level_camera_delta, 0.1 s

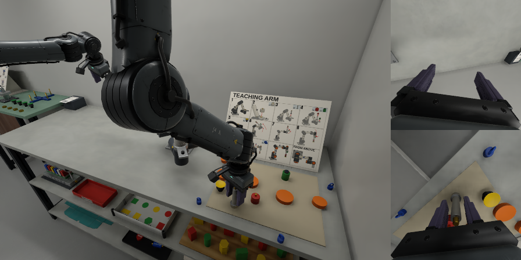R 112 541 458, 0 100 0, -58 0 81, 38. L -451 262 920, -11 91 39, -79 -32 52, 94. Base. Camera 585, -2 51 86, 100 5 0

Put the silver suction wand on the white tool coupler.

R499508500500500500500 L500500500 B500500500
